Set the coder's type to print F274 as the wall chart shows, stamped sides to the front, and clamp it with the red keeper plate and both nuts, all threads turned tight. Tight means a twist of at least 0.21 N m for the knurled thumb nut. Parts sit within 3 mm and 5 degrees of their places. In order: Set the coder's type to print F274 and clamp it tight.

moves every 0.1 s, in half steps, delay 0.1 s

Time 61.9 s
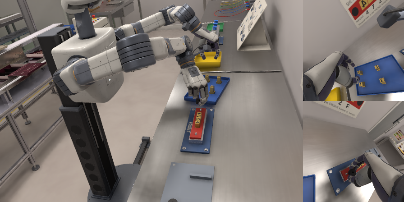C531 R530631460500600500532500405019t515528624i524560626m506563625r490543556l478542551e480559417 L553612521500600500404500528022t515479624i515427625m506457574r490460566l479461560e515578609

hold
R503514497497500497500
R504526496496500496500
R503530497
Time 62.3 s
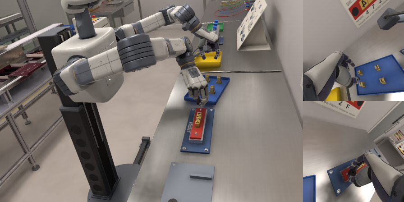C531 R530633460501600499532498405019t515528624i524560626m506563625r490543556l478542551e481560417 L553612521500600500404500528022t515479624i515427625m506457574r490460566l479461560e515578609

R501524499
R500518500
R500514500
hold
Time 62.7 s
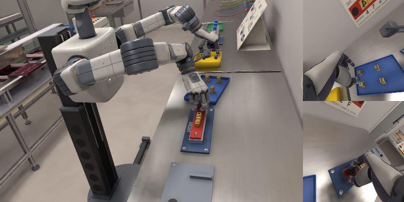C531 R531638460502600498532498405019t515528624i524560626m506563625r490543556l478542551e482563418 L553612521500600500404500528022t515479624i515427625m506457574r490460566l479461560e515578609

hold
Rt500511497i499494498m500495498
Rt500504499i500498499m500498499
Rt500499500i500501500m500501500
Rt500497500i500503500m500503500
Rt500495500i500505500m500505500
Rt500494500i500511500m500507500r500498504l500498504
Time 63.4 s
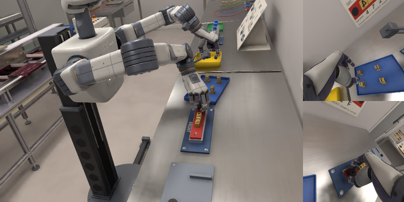C531 R531638460502600498532498405023t515526624i524562626m506566625r490543556l478542551e482563418 L553612521500600500404500528022t515479624i515427625m506457574r490460566l479461560e515579609

Rt500497500i500509500m500504500r500499504l500499503
Rt500499500i499505500r500498507l501498506
R500500500t500501500i499500500r500500504l501500503
Ri500499500r500500504l500500503
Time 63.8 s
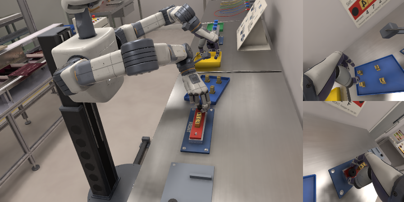C531 R531638460502600498532498405034t515522624i524571626m506571625r490541561l478540556e482563418 L553612521500600500404500528022t515479624i515427625m506457574r490460566l479461560e515579609

R500500500500492500500r500500502l500500502
R500500500500456500500r500500502e480488475
R499500499499416501500
R497498497499394501500r500500501l501500501e445488429
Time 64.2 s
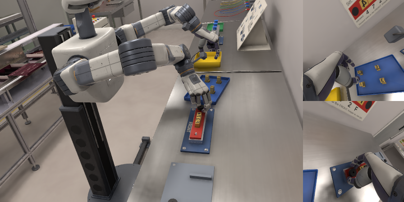C531 R531638460502600498552498415033t515523624i524571626m506571625r490541564l478540558e481562416 L553612521500600500404500528022t515479624i515427625m506457574r490460566l479461560e515579609

R497498500499392501500r500499501
R497500500499390501500e431504422
R500500500499392501500r500499501
R500498500499400501500
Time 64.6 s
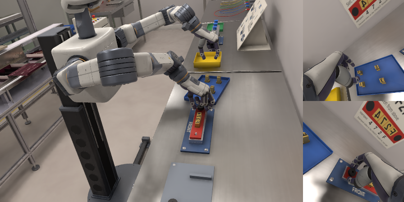C531 R530638460501600498597498478033t515523624i524571626m506571625r490540566l479540559e468561400 L553612521500600500404500528022t515479624i515427625m506457574r490460566l479461560e515578609

R499500499499410501500e453500462
R500498500501420501500e466486480
R500498500501428501500
R501498499500434500500
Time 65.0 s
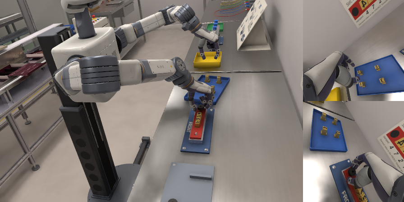C531 R530638460501600497591500541033t515523624i524571626m506571625r490540566l479540559e458561391 L553612521500600500404500528022t515479624i515427625m506457574r490460566l479461560e515578609

R503498500500438500500e496548480
R503498500501434501500e501584475
R501502499500430503500e510600481
R500500497499424501500e519602494
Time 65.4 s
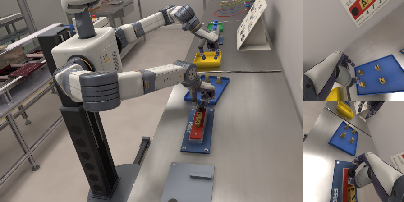C531 R530638460501600498562501578033t515523624i524571626m506571625r490540566l479540559e457570387 L553612521500600500404500528022t515479624i515427625m506457574r490460566l479461560e515578609

R500500500499412501500
R500502500499398501500
R501500501499392501500
R500500503497390503500
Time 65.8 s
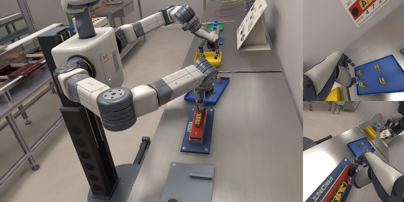C531 R530638459502600498500502600033t515523624i524571626m506571625r490540566l479540559e464587390 L553612521500600500404500528022t515479624i515427625m506457574r490460566l479461560e515578609

R500500503497392503500e574502574
R501500501497390503500e572486584
R501498501496390501500
R501498501494390500500e553472581
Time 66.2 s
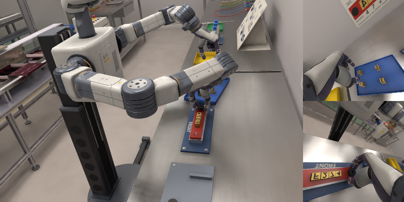C531 R530638460502600500421502562033t515523624i524571626m506571625r490540566l479540559e482588409 L553612521500600500404500528022t515479624i515427625m506457574r490460566l479461560e515578609

R501500501493390501500e546448582
R501498499493390501500e535446573
R500498500493392501500e525462558
R500498500496396501500e514464543
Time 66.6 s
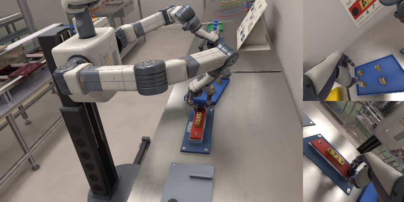C531 R530638460502600499400502496033t515523624i524571626m506571625r490540566l479540559e488581420 L553612521500600500404500528022t515479624i515427625m506457574r490460566l479461560e515578609

R501498499496430501500
R500498497497472500500
R501500499
R501500499499500499500
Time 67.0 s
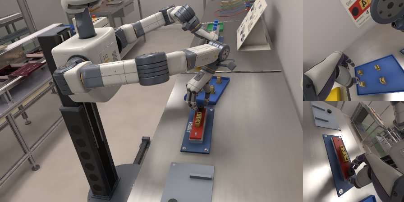C531 R530637460502600499410501456033t515523624i524571626m506571625r490540566l479540559e490576426 L553612521500600500404500528022t515479624i515427625m506457574r490460566l479461560e515578609

Rt500504500i500494500m500495500
hold
Rt500504500i500494500m500495500
Rt500504500i500494500m500495500
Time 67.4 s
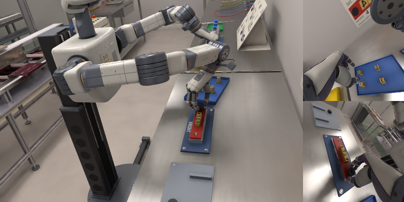C531 R530638460502600498410501456024t515527624i524565626m506566625r490540566l479540559e490576426 L553612521500600500404500528022t515479624i515427625m506457574r490460566l479461560e515578609

Ri500499500m500495500
Rt500499500m500495500
Rt500504499i499495499m500498499
Rt500510498i499492498m500497498r500500497l500500498
Rt501512497m500496497
Rt501510498m500496498r500500497l501500497
R501500501500504500500r500500497
